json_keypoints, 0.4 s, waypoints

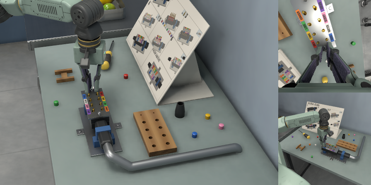R 656 33 88, 0 0 -100, -94 34 0, 12. Camera 521 -1103 905, 19 78 -60, 97 -24 0
{"arm": {"points": [656.5, 32.5, 207.8, 671.0, 27.6, 87.7, 641.2, 38.3, 87.8]}}

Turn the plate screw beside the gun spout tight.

{"arm": {"points": [657.7, 31.0, 207.5, 666.0, 25.5, 87.5, 650.1, 37.6, 87.5]}}
